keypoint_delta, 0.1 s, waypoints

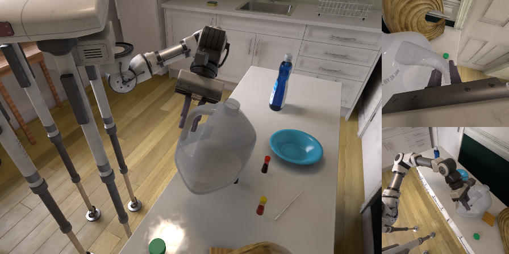R -11 359 445, -28 61 -74, -95 -29 11, 18. Camera 623, -1 63 77, 100 1 0

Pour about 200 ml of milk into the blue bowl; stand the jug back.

R516487510479493502514502496
